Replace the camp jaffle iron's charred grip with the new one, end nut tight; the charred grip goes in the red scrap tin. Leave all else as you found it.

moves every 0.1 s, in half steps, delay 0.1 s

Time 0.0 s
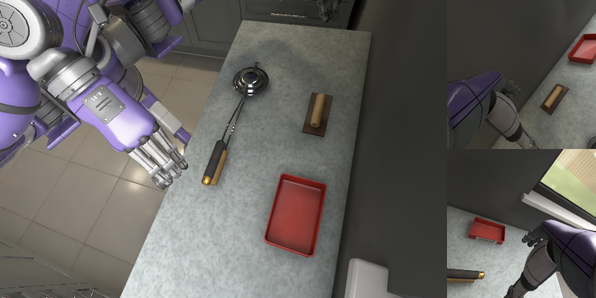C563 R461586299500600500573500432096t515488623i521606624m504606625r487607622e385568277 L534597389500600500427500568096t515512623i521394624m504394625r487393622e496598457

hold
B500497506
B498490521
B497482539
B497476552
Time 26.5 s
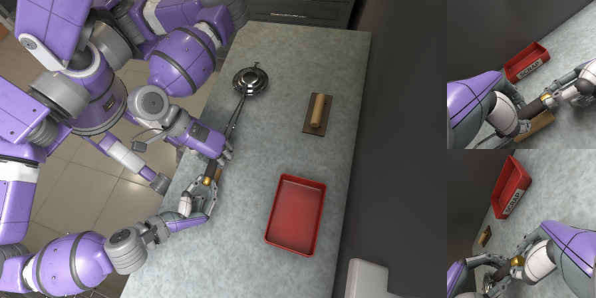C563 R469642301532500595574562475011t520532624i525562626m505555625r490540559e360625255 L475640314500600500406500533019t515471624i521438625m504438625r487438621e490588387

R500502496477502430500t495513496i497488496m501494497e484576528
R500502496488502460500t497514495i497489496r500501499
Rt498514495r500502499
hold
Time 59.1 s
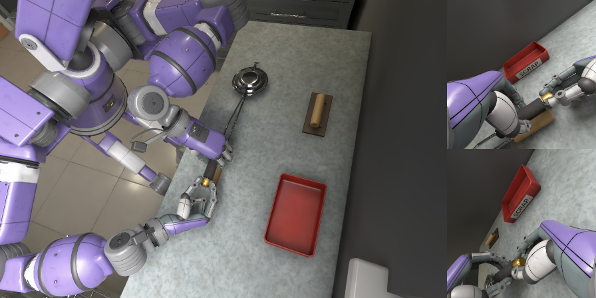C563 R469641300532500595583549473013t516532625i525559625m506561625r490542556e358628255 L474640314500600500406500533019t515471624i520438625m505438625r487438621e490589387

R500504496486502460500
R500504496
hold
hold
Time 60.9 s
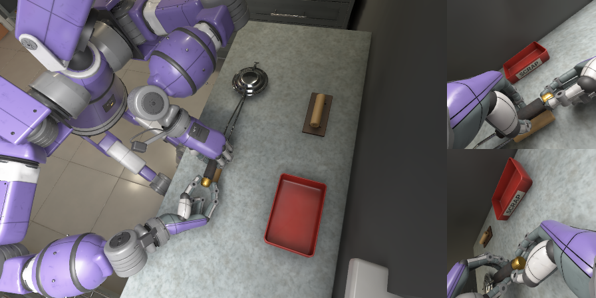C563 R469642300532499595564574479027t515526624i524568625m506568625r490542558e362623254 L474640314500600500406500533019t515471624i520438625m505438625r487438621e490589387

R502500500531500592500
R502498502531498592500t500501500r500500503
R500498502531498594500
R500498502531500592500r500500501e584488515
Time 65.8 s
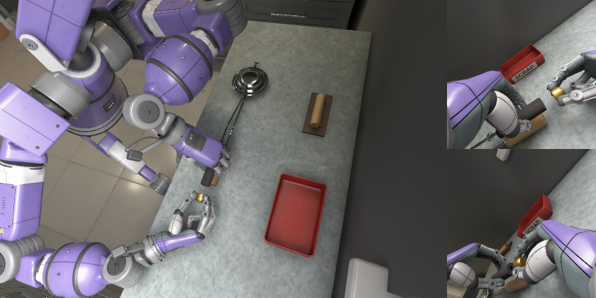C563 R466641290532501595593515468013t515532624i524559625m506562625r490543556e353640261 L472640308500600500406500533019t515471624i522438626m504438626r487438621e488589381

R473500426502500502500e492504504 L475500430
R473500424500500502500e496506502 L475500428
R473500426500500504500 L479496430
R479500440 L503480444
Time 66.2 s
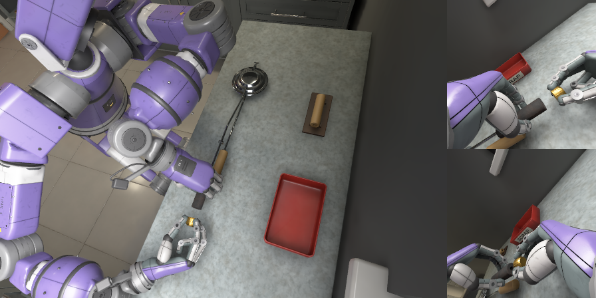C563 R460641275533500595593517468013t515532624i524559625m506562625r490543556e351641262 L467640294500600501406500533019t515471624i522438626m504438626r487438621e480590368

R486498458 L534464462e484484486
R494500478 L570470477e502490506
L592490489e516502520
R500500500 L606502493e520508524
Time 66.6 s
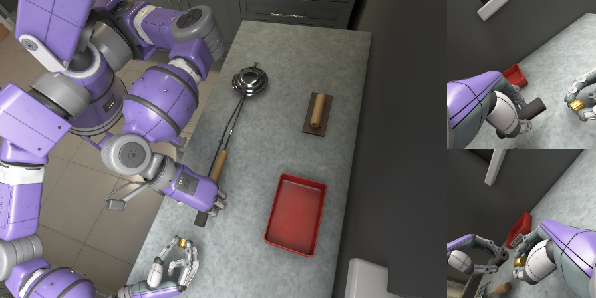C563 R457641266533500595593518468013t515532624i524559625m506562625r490543556e352641261 L473635285500600501406500533019t516471624i522438626m504438626r487439621e476588364

L608506495
L604510495
L604510495
L604508495
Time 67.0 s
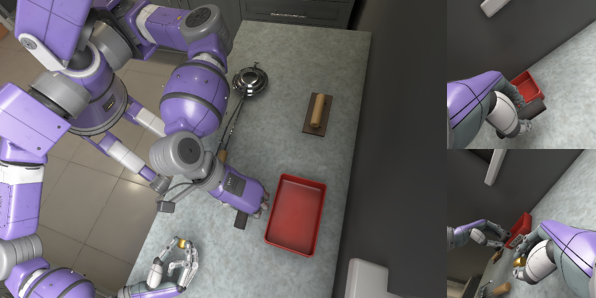C563 R457642266533500595593518468013t515532624i524559625m506562625r490543556e352641261 L496636283500600501406499533019t516471624i522438626m504438626r487439621e480591367

L602506495498502498500
L582506495
L556506495
L530502498
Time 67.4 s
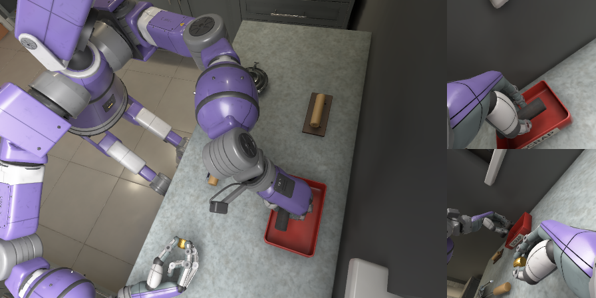C563 R457642266533500595593518468013t515532624i524559625m506562625r490543556e352640261 L516638282500600500406500534019t516471624i522438626m504438626r487439621e479595365

hold
L500500500500500500500
hold
hold
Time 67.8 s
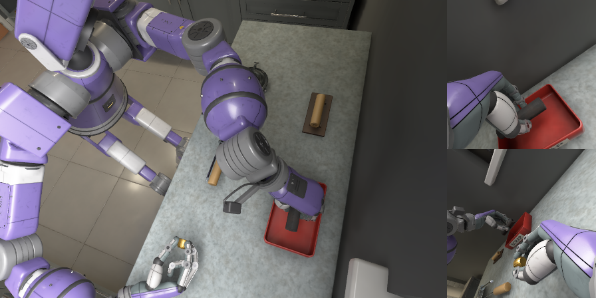C563 R457641266533500595593518468013t515532624i524559625m506562625r490543556e352640261 L520638282500600500406500534019t516471624i522438626m504438626r487439621e479596364

hold
hold
L498522498500504500500
L498546498500506500500e508514506
L500558500502506500500
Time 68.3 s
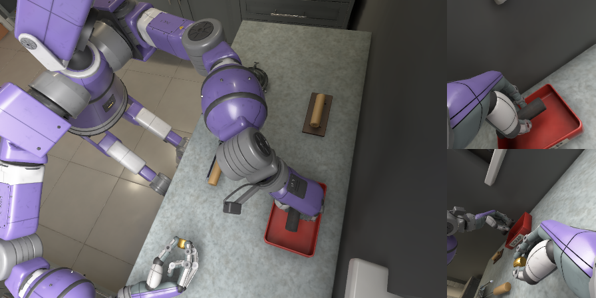C563 R457641266532500595593518468013t515532624i524559625m506562625r490543556e352640261 L520639282500600500406500535019t516471624i522438626m504438626r487439621e479597364

L502552502
L500542500
L500530500
L500514500
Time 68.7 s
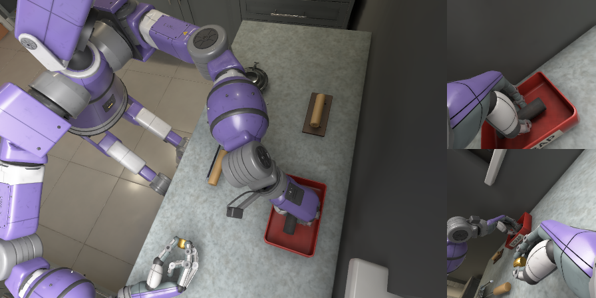C563 R457642266533500595593518468013t515532624i524559625m506562625r490543556e352641261 L520651282500600501407500537019t516471624i522438626m504438626r487439621e480602365

hold
Rt502516495i497490497
hold
Lt499490497i499505498m500504498r500502499
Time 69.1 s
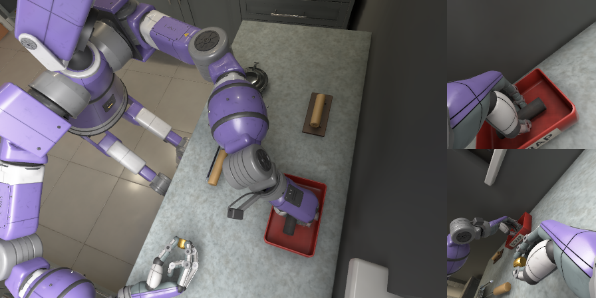C563 R457641266533500595593518468013t515532624i524559626m506562625r490543556e352641261 L520652282500600501407500537019t516471624i522438626m504438626r487439621e480603365

Lt500497499i500502499m500501499r500501500
Lt500501500i500499500m500499500r500499500
Lt500501500i500498500m500498500r500498500
Lt500501500i500498500m500498500r500497500
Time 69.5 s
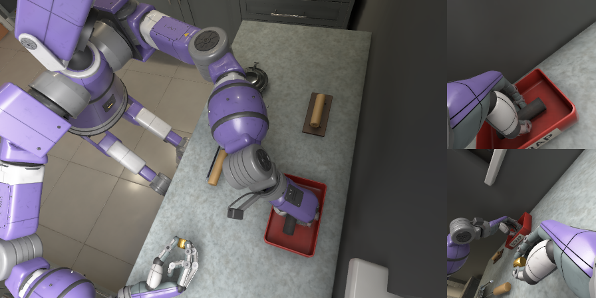C563 R457641266533500595593518468013t515532624i523559626m506562625r490543556e352641261 L520652282500600501407500537020t516473624i521437625m504437625r487438621e480603365

Lt500502500i500497500m500497500r500497500
Lt500505500i500493500m500493500r500493500
Lt500507500i500491500m500491500r500491500
Lt500505500
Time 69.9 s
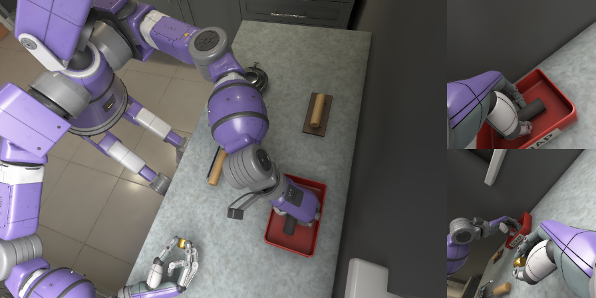C563 R457642266532500595593518468013t515532624i523559626m506562625r490543556e352641261 L520652282500600501407500537027t516475624i521433625m504434625r487434621e480603365

Lr500495500
hold
hold
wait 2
L500496500
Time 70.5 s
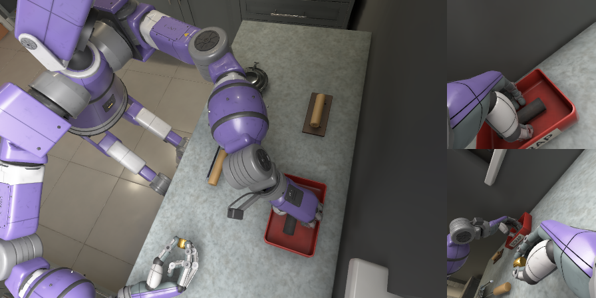C563 R457641266533500595593518468013t515532624i523559626m506562625r490543556e352641261 L520652282500600501407500537039t516480624i521426625m504427625r487426621e480603365

Rt500516495 L500470500
L502440502
L506428516
L512434536500498500500
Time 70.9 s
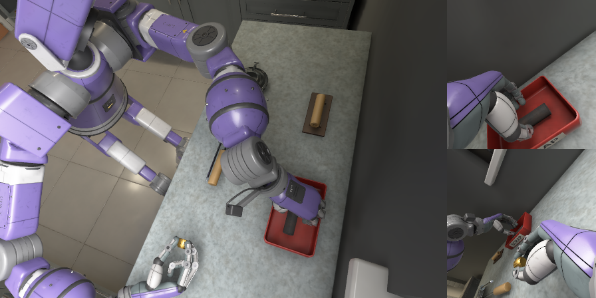C563 R457642266532500595593518468013t514532624i523559626m506562625r490543556e352641261 L520644282500600501407500537039t516480624i521426625m504426625r487426621e480600365

L523458564t499500500e539470568
L533482588500498500500e549482591
L537496600e547492601
L535498598e537494598
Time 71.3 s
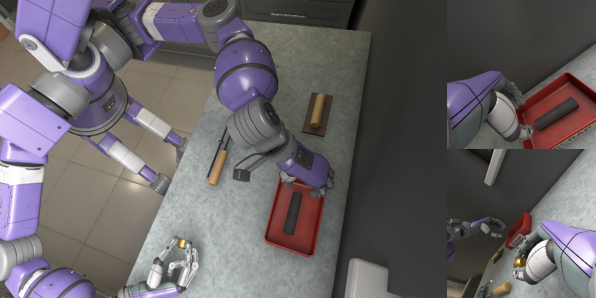C563 R457641266533500595593518468013t514532624i523559626m506562625r490543556e352641261 L526636297501600500407500536039t515480624i521426625m504426625r487426621e487594378

L535498598500498502500
L535498600
L535498598500498500500
L535498598500498500500
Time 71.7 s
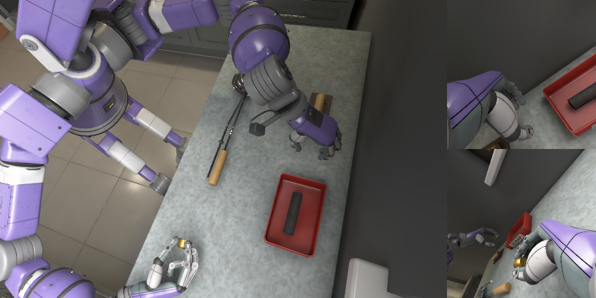C563 R457641266533500595593518468013t514532624i523559626m506562625r490543556e352641261 L533636318500600500406500535039t515480624i521426625m504426625r487426621e494594399

L535496598e505500584
L537498598e499498582
L535500598500498502500
L533508594
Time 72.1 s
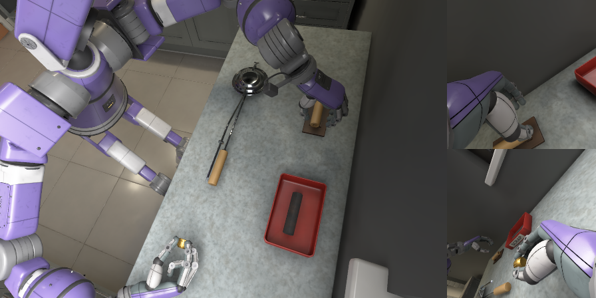C563 R457642266532500595593518468013t514532624i523559626m506562625r490543556e352640261 L541636339500600500406500534039t515480624i521426625m504426625r487426621e495594418

L525520570500498500500
L514536538
L506528516
hold
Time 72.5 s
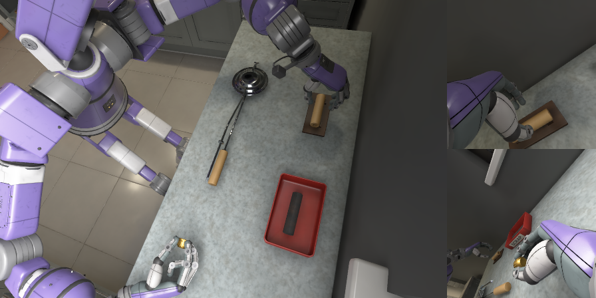C563 R457641266533500595593518468013t514532624i523559626m506562625r490543556e352641261 L545640352500600499406500533039t515480624i521426625m504426625r487426621e494598430

hold
hold
L500516500500506500500t500501500i500499500m500498500r500499500
L500532500502512500500
L502536500502510500500
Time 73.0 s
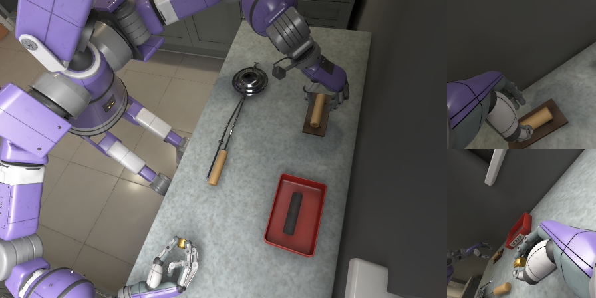C563 R457641266533500595593518468013t514532624i523559626m506562625r490543556e352641261 L545642352500600499406500535039t515480624i521426625m504426625r487426621e494599431

L500532500500506500500
L500530500e500504502
L500526500
Rt502516495 L500516500
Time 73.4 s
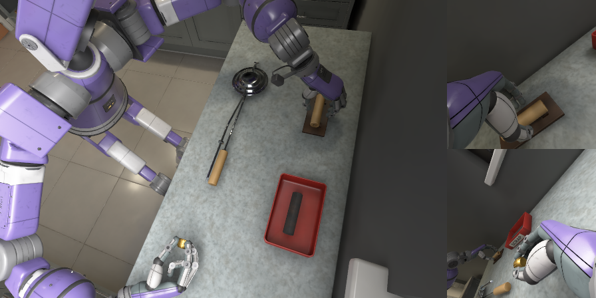C563 R457641266533500595593518468013t514532624i523559626m506562625r490543556e352641261 L545649352500600500408500540041t515481624i521425625m504425625r487425621e494602432

hold
hold
hold
L500500500t500495500i500505500m500505500r500504500
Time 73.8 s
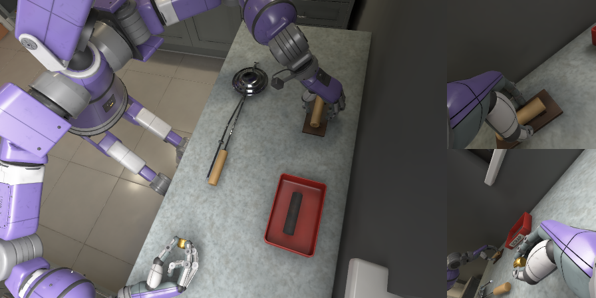C563 R457642266532500595593518468013t514532624i523559626m506562625r490543556e352641261 L545651352500600500408500540041t515481624i521425625m504425625r487425621e494602432

hold
Li500505500m500505500r500504500
Lt500497500i500505500m500505500r500504500
Lt500497500i500505500m500505500r500504501
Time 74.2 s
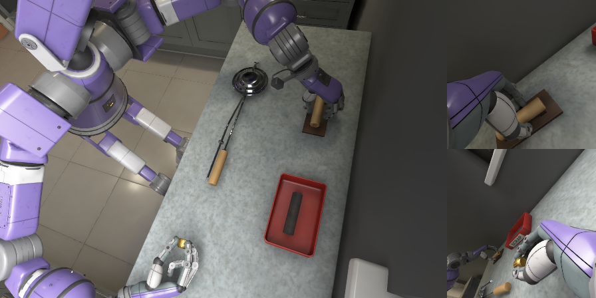C563 R457642266532500595593518468013t514532624i523559626m506562625r490543556e352641261 L545651352500600500408500540031t515476624i521430625m504430625r487429621e494602432

Li500505500m500505500r500504500
Lt500497500i500505500m500505500r500505500
Lt500497500i500505500m500505500r500505500
Lt500496500i500506500m500505500r500505500
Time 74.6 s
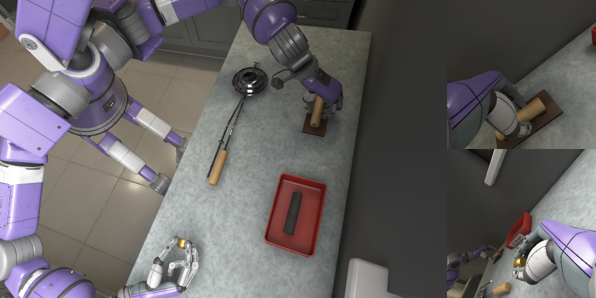C563 R457642266532500595593518468013t514532624i523559626m506562625r490543556e352641261 L545651352500600500408500540023t515474624i521436626m504436626r487435621e494602432

Lt500501500i499500500m500506500r500505500
Lt500497499i499503499m500501499r500507500
Lt501491498i499505498m500501499
Lt502484496i500508497m500501498r500502500
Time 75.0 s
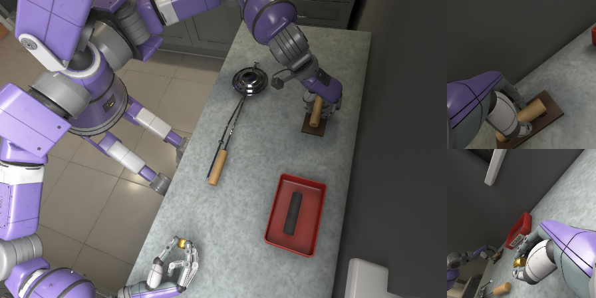C563 R457642266533500595593518468013t514532624i523559626m506562625r490543556e352641261 L545651352500600500408500540021t515475624i521438626m504439626r487441622e494602432

Lt501484496i500508497m500503499r501502499
L500496500i500509497r501503499
L500470500
L500442500r500502499
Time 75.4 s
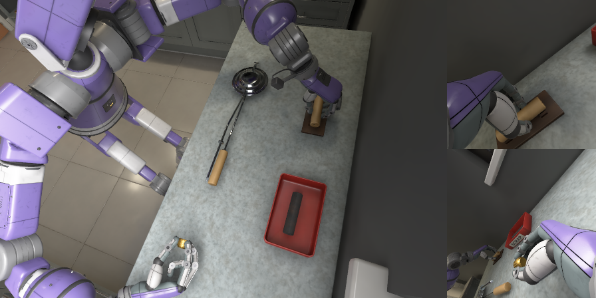C563 R457642266533500595593518468013t514532624i523559626m506562625r490543556e352641261 L545651352500600500408500540019t516473624i521439625m504439625r488441622e494602432

L498428498t500485496r500502499
L492430492
L468446472
L441464451e502476474
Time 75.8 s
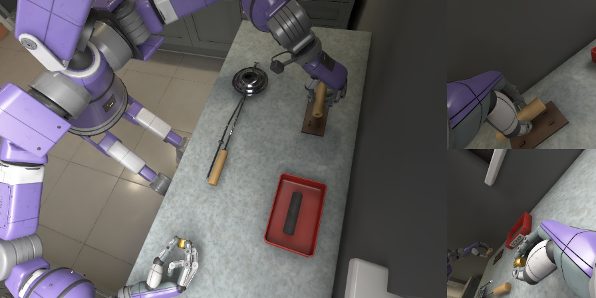C563 R457641266532500595593518468013t514532624i523559626m506562625r490543556e352641261 L544636351500600500408500539019t515473624i521439625m504440625r487441622e494598431

L423482435e504474460
L415492429
L413496427500502500500
L413498427
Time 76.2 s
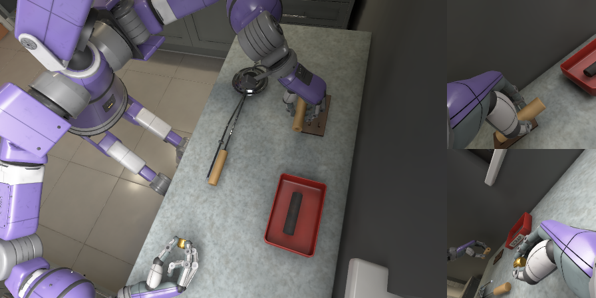C563 R457641266532500595593518468013t514532624i523559626m506562625r490543556e352641261 L528633337500600500408500540019t515473624i521439625m504440625r487441622e494593424

L415496429e499482434
L415496427e495478430
L413496427500502500500e491480422
L413496427e487484418
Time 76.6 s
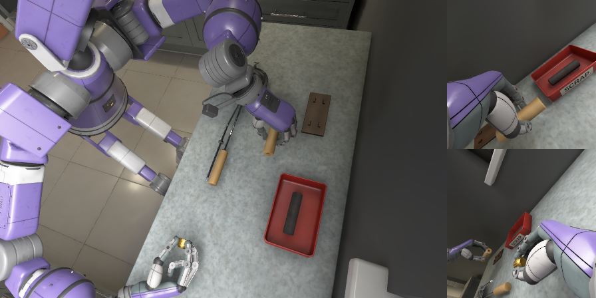C563 R457642266532500595593518468013t514532624i523559626m506562625r490543556e352641261 L509632322500600500409500540019t515473624i521439625m504440625r487441622e494590410

L415496429500502502500e483488416
L415496427e477488414
L415498429e471488414
L413496427500502500500e465490414
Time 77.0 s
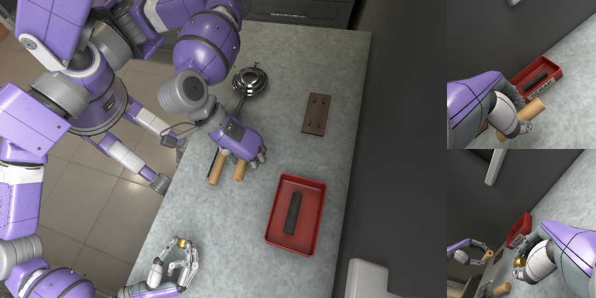C563 R457642266532500595593518468013t514532624i523559626m506562625r490543556e352641261 L491631306500600500409499541019t515473624i521439625m504440625r487441622e491587392

L415496429e459490416
L413498429
L419508435498502500500
L427522443
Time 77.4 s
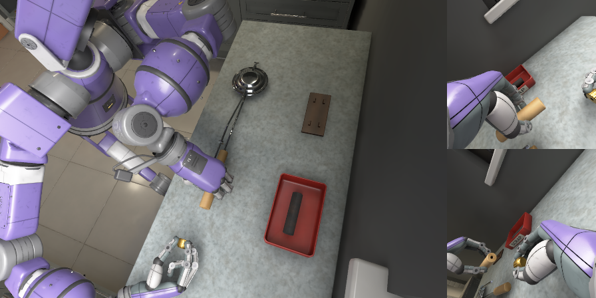C563 R457641266532500595593518468013t514532624i523559626m506562625r490543556e352640261 L473631291500600500409500542019t515473624i521439625m504440625r487441622e482585374

L458540468
L484550492t499485496i500508498r500503499e496520486
L498536504
hold
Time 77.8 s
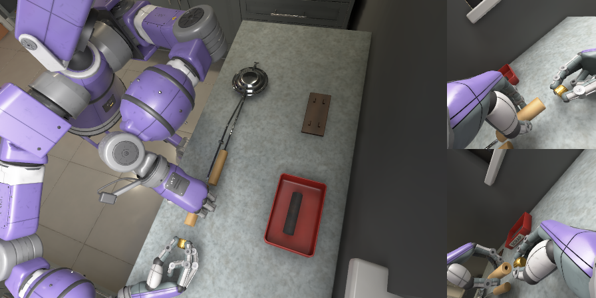C563 R457642266532500595593519468013t514532624i523559626m506562625r490543556e352641261 L465639286500600500410500543019t515473624i521439625m504440625r487441622e477588364

hold
L500500500
hold
L502500506500498500500
L502500510
hold
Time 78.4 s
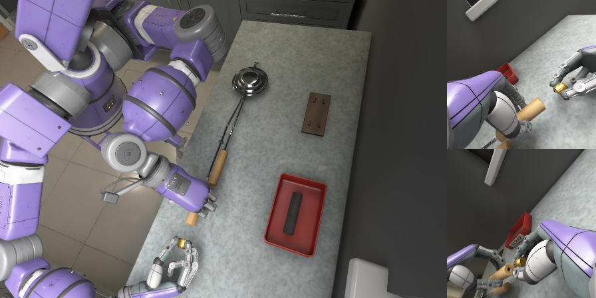C563 R457641266533500595593518468013t514532624i523559626m506562625r490543556e352641261 L465640286500600500409500542019t515473624i521439625m504440625r487441622e477589365

hold
L502500506
L504500510
L504500512
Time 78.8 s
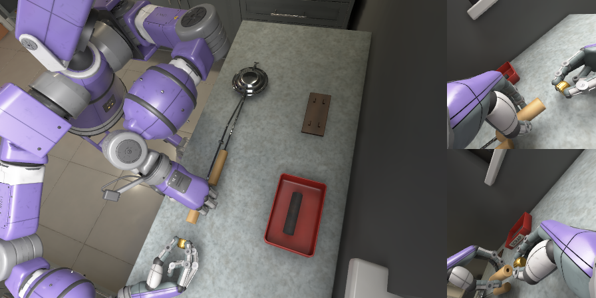C563 R457642266533500595593518468013t514532624i523559626m506562625r490543556e352641261 L465640287500600500409500542019t515473624i521439625m504440625r487441622e478589366

L504500510
L502500508502500500500
L502500506t499485496r501504498
L502498506
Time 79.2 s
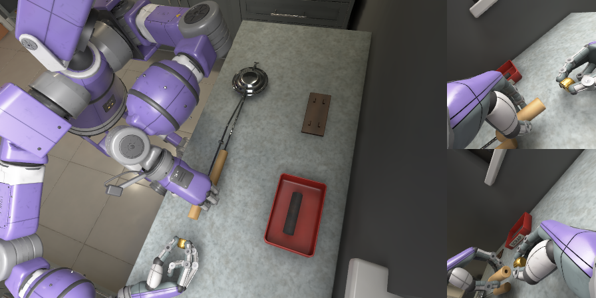C563 R457642266533500595593518468013t514532624i523559626m506562625r490543556e352641261 L466640290500600500409500542019t515473624i521439625m504440625r487441622e479589367

hold
L502500504
Ri498489496
hold
